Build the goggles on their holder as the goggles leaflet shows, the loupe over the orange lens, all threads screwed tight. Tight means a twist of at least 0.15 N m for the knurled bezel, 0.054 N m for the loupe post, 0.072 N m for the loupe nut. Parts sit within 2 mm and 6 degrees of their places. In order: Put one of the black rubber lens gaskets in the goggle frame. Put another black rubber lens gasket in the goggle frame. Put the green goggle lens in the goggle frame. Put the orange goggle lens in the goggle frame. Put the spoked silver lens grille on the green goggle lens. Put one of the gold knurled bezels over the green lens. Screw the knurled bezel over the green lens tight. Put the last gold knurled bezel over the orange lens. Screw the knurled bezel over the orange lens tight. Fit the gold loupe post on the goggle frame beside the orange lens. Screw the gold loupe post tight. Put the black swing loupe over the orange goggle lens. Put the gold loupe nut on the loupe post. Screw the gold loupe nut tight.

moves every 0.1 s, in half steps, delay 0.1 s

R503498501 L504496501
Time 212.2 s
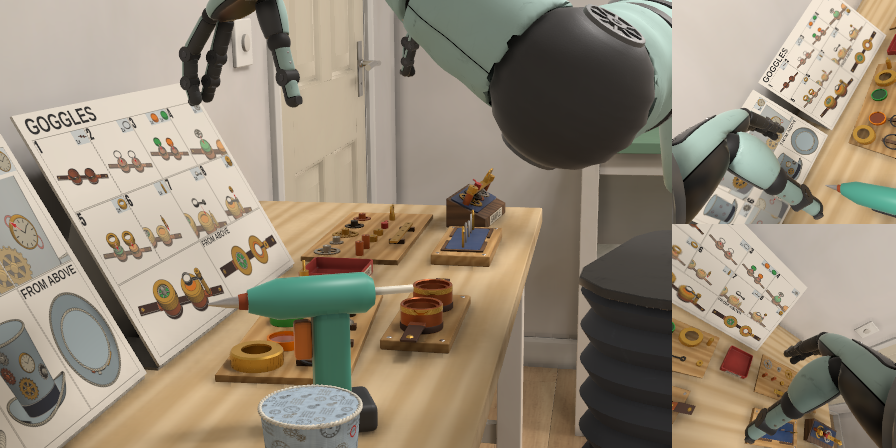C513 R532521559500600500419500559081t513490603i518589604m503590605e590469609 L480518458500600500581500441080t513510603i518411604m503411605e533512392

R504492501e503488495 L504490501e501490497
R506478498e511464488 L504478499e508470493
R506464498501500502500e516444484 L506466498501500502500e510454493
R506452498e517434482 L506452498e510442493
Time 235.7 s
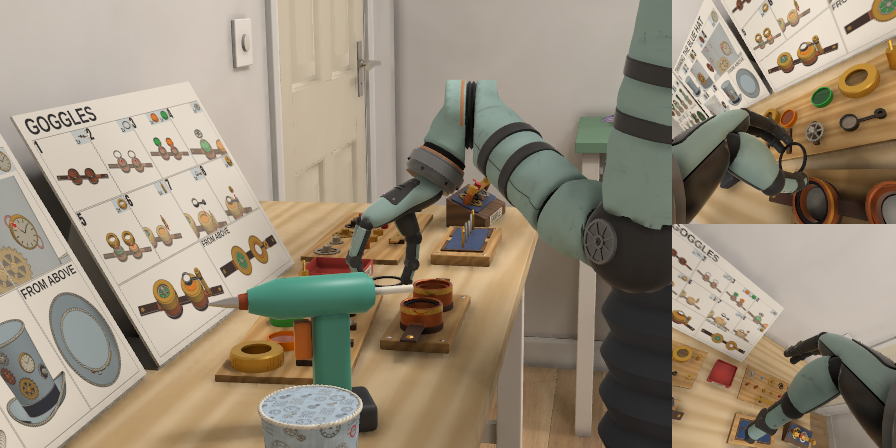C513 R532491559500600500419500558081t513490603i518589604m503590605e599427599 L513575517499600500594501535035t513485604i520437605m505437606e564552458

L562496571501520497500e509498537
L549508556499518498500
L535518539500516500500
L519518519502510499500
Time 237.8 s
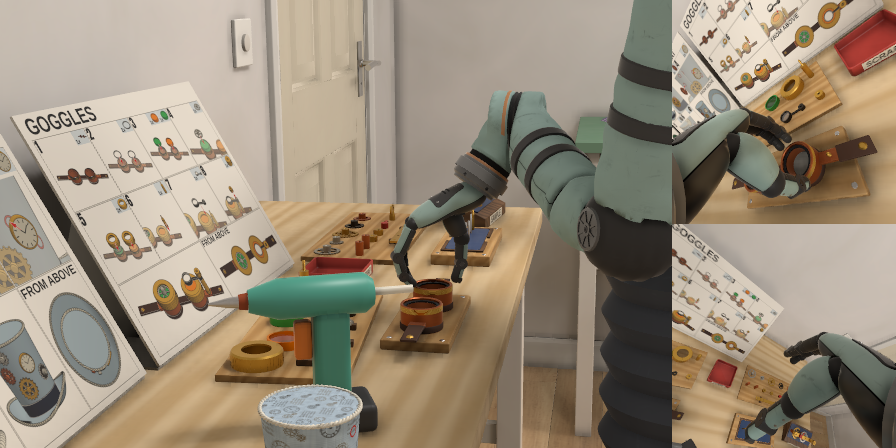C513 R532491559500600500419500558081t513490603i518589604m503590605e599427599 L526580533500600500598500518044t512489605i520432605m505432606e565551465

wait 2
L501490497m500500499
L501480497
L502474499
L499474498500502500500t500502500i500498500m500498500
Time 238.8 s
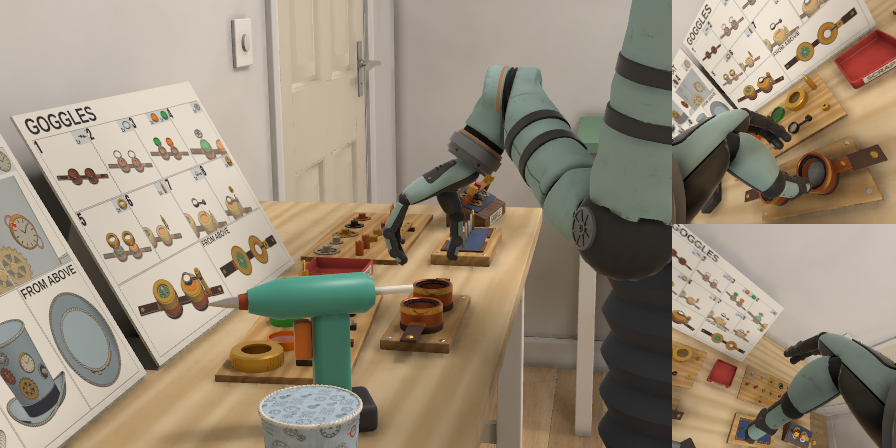C513 R532491559500600500419500558081t513490603i518589604m503590605e599427599 L524572532500600500600500507047t512491604i520431605m505430605e561551464

L445502490500532500500
L445504490500532500500
L446506490500534500500
L449508491502534499500e422456451
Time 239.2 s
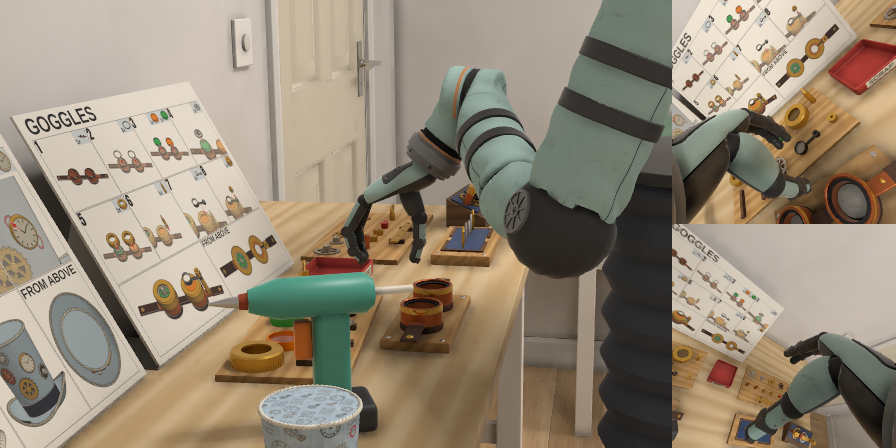C513 R532491559500600500419500558081t513490603i518589604m503590605e599427599 L510573530500600499598500479048t512491604i520430605m505430605e540544451

L449506491502532499500e427452454
L449506491502532499500
L447506492502534499500
L445506490500534500500
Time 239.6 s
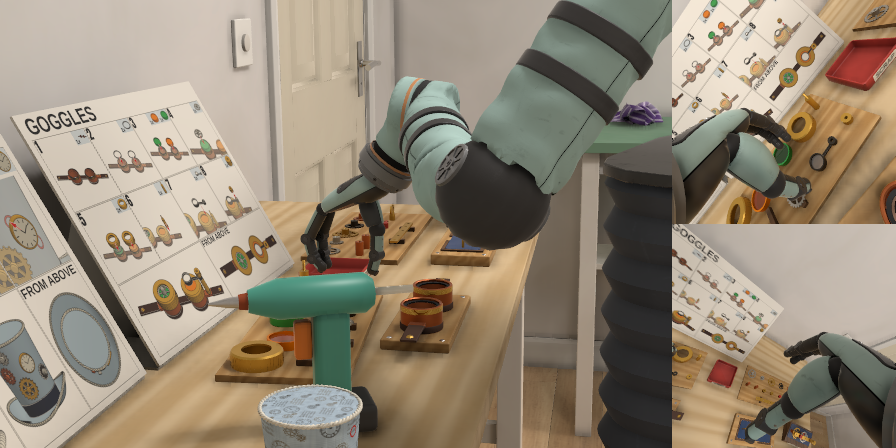C513 R532491559500600500419500558081t513490603i518589604m503590605e599427599 L498575528500600500589500455048t512491604i520430605m505430605e526534442

L446510490500532500500
L450516493502532499500
L460524494502532499500
L473530494500528500500
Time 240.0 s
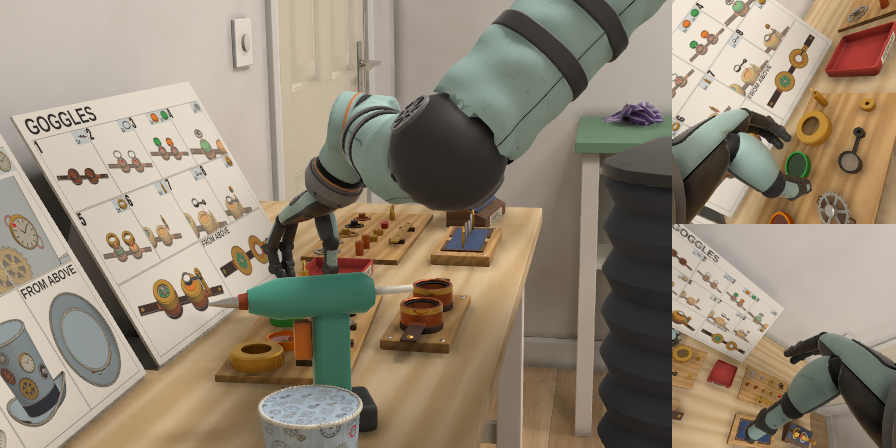C513 R532491559500600500419500558081t513490603i518589604m503590605e599427599 L486578526500600500575500434048t512491604i520430605m505430605e519526438

L489520497500516500500
hold
hold
hold
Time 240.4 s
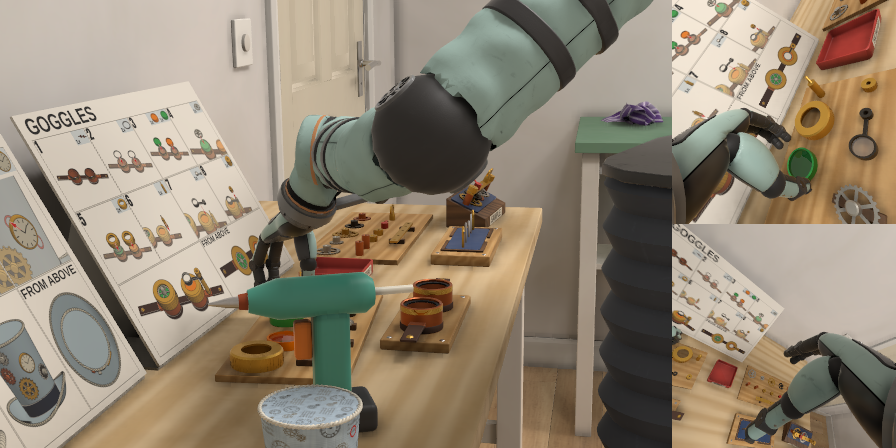C513 R531491559500600500419500558081t513490603i518589604m503590605e599427599 L484582525500600500568500426048t512491604i520430605m505430605e518524438

hold
hold
L497502499
L496508499
L498508501
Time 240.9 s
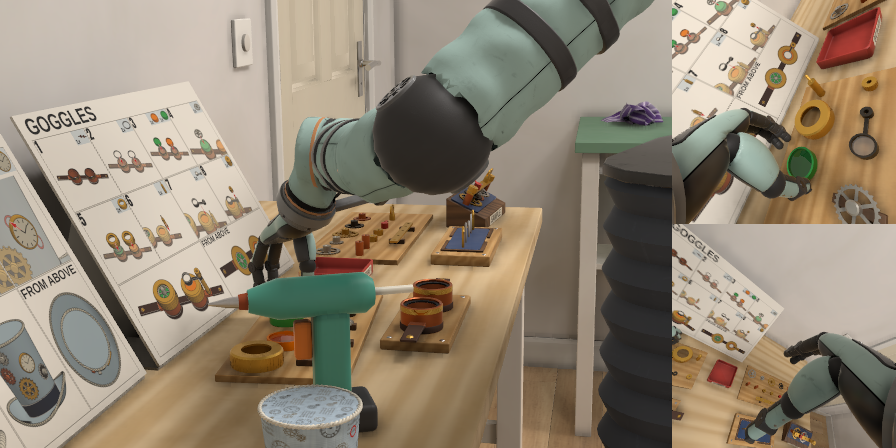C513 R532491559500600500419500558081t513490603i518589604m503590605e599427599 L483583525500600500568500427048t512491604i520430605m505430605e518525438

L502508499
L502510499503500501500
L502510499
L502506499
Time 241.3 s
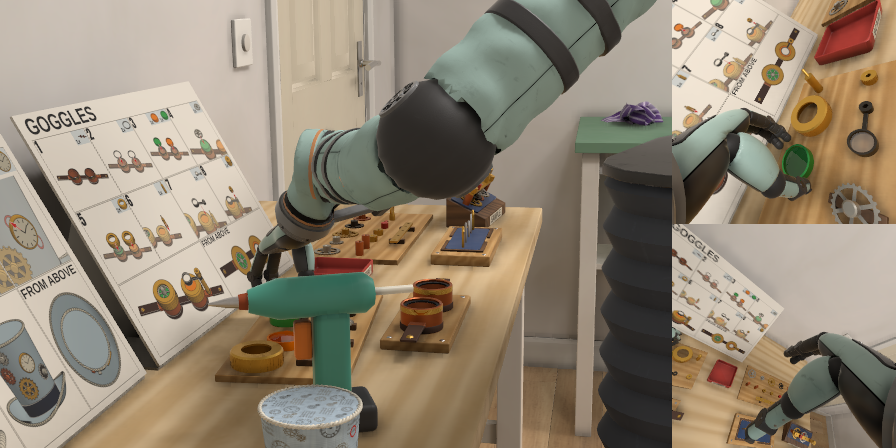C513 R532491559500600500419500558081t513490603i518589604m503590605e599427599 L483586525500600501568501427048t512491604i520430605m505430605e519526438

L503504501
L503502501
hold
L502496499
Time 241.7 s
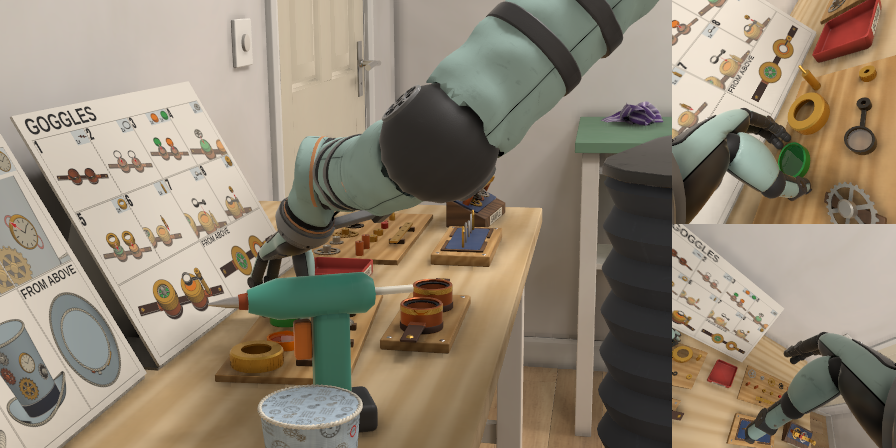C513 R532491559500600500419500558081t513490603i518589604m503590605e599427599 L483587525500600501568501427047t512491604i520431605m505430605e519526438

Lt500497500i500503500m500503500
Lt500495500i500505500m500505500
Lt500495500i500505500
Lt500495500i500505500m500505500
Lt500496500i500505500m500505500
Lt500496500i500505500m500505500
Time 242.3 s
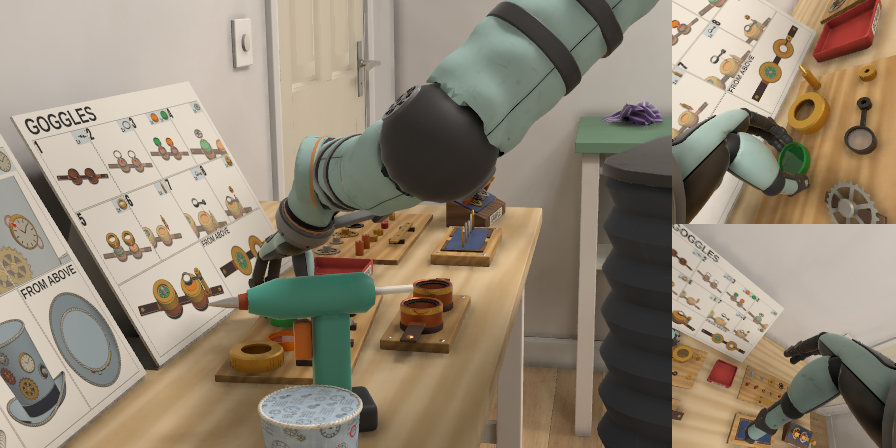C513 R532491559500600500419500558081t513490603i518589604m503590605e599427599 L483587525500600501568501427037t512486605i520436605m505435605e519526438

Lt500499500i500501500m501500500
Lt501494499i499502499m500501499
Lt501490498i499504499m500503499
Lt501488498i499506499m500505499
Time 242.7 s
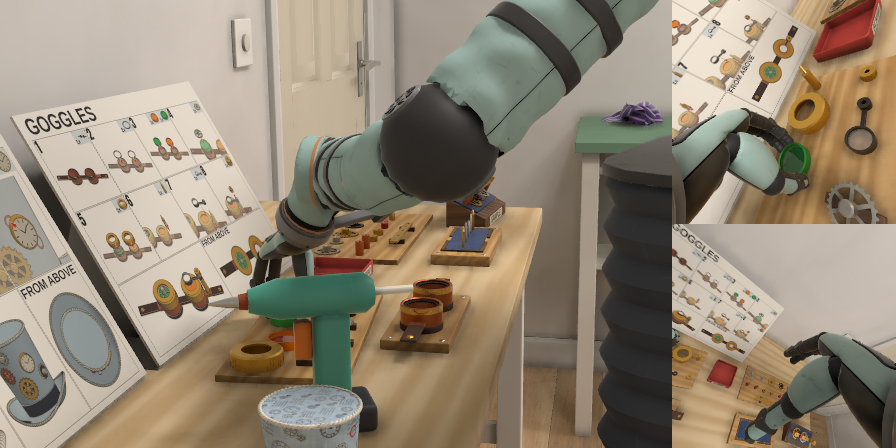C513 R532491559500600500419500558081t513490603i518589604m503590605e599427599 L483587525500600501568501427036t512486605i520437606m506437605e519526438

Lt501490498
Lt501489498i500507499m500506499
hold
hold
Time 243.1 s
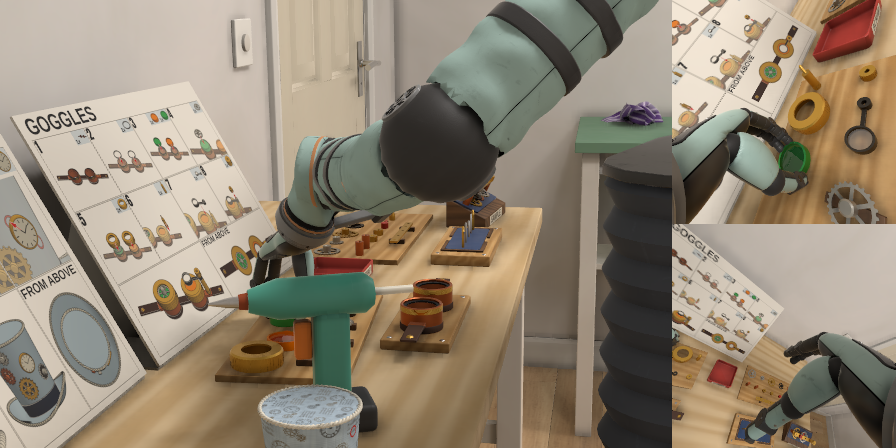C513 R532491559500600500419500558081t513490603i518589604m503590605e599427599 L483587525500600501568501427034t513484604i520438605m506438605e519526438

L502490499
L502484499
L503480501
L503478501
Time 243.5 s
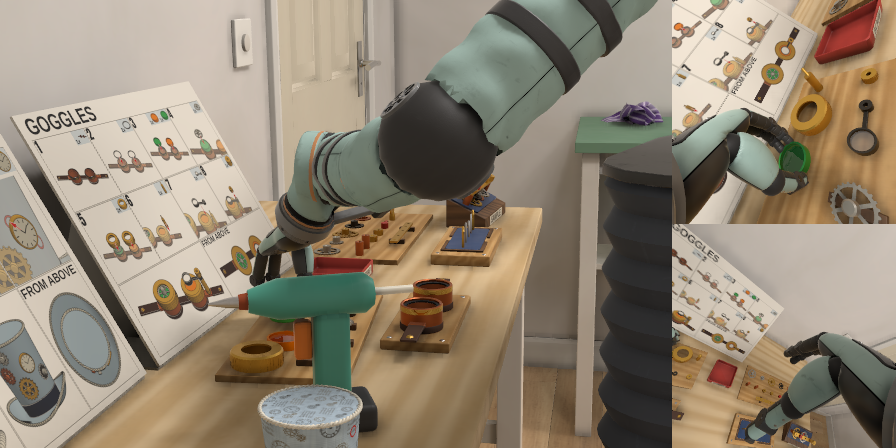C513 R532491559500600500419500558081t513490603i518589604m503590605e599427599 L483585525500600501568501427034t513484604i521438605m506438605e519526438

L502480499
L506482498
L522472495
L539460490
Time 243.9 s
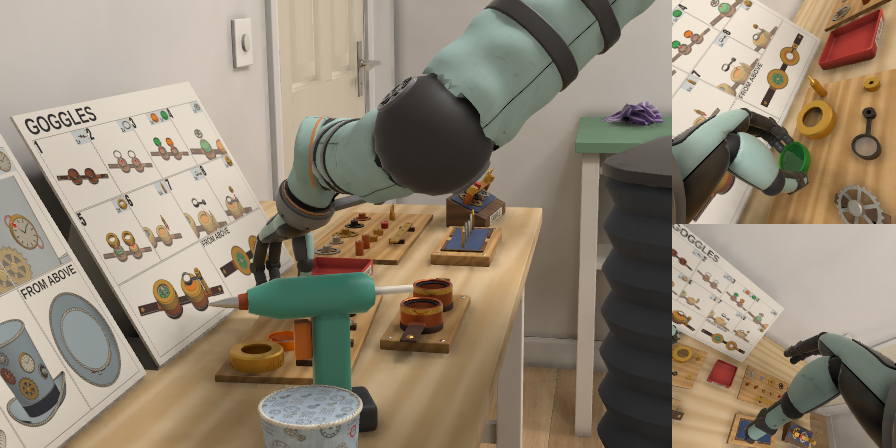C513 R531491559500600500419500558081t513490603i518589604m503590605e599427599 L484582525500600501568501427034t513484604i521438605m506438605e518525437

L563464480
L582476474
L590484474e525510467
L592488473
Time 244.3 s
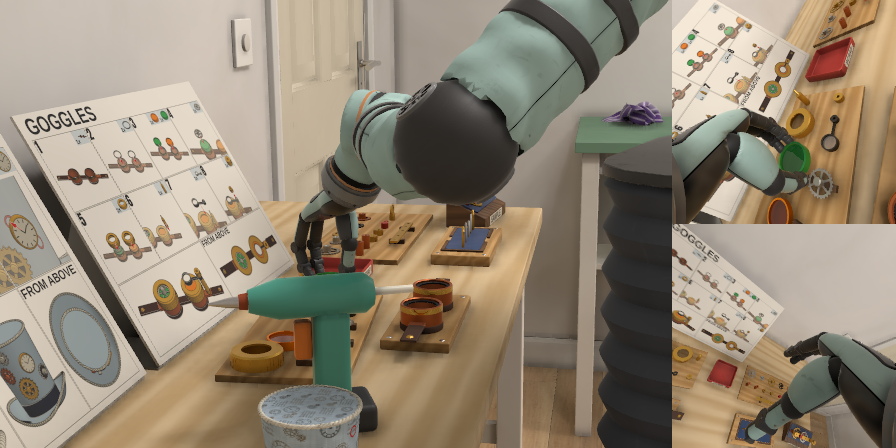C513 R532491559500600500419500558081t513490603i518589604m503590605e599427599 L500575520499600501568502427034t513484604i521438605m506438605e523526428

L592490473
L586492475
L569504480
L548518487
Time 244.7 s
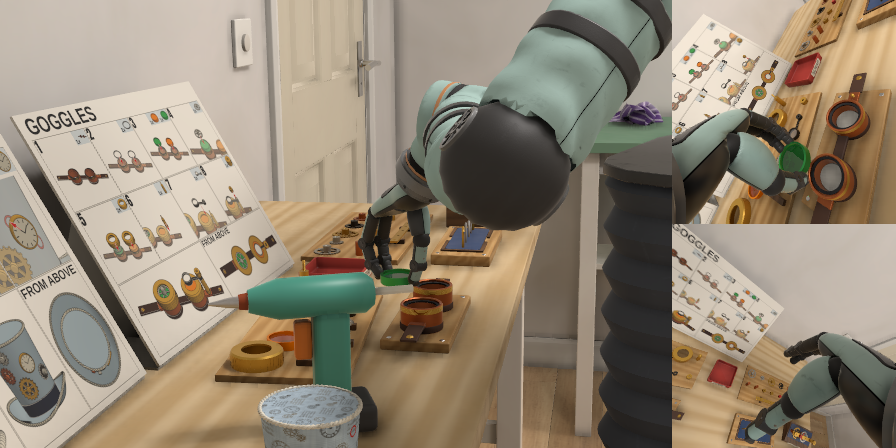C513 R532491559500600500419500558081t513490603i518589604m503590605e599427599 L518574515499600501568501427034t513484604i521438605m506438605e531530422

L525520494
L508516500
hold
L502500499
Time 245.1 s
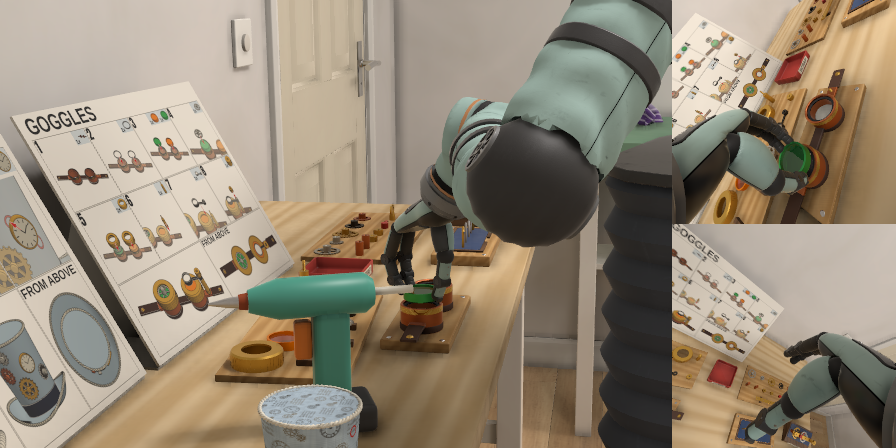C513 R532491559500600500419500558081t513490603i518589604m503590605e599427599 L521578514500600501568501427034t513484604i521438605m506438605e534532422

hold
hold
L504502499498500501500
L504508499t500492499i499505499m500504499
Lt500497500i500502500m500501500
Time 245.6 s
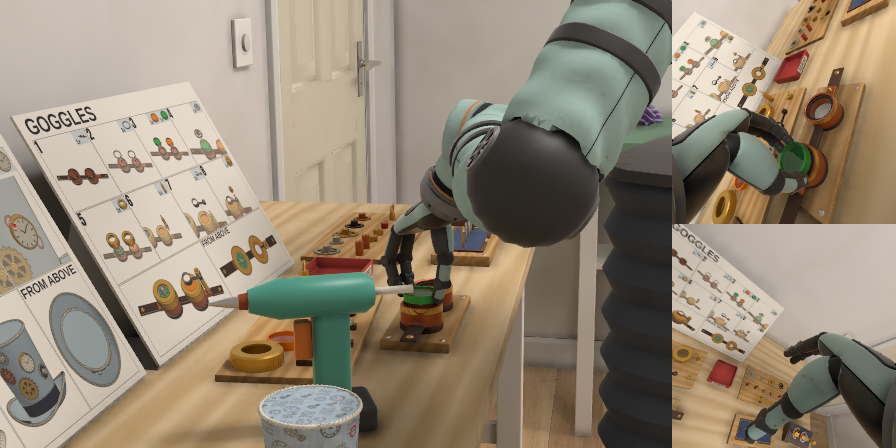C513 R532491559500600500419500558081t513490603i518589604m503590605e599427599 L521579514500600500568500427034t513484604i521438605m506438605e534532422

Lt500501500i500499500m500499500
Lt500501500i500498500m500498500
Lt500501500i500498500m500498500
Lt500502500i500497500m500497500
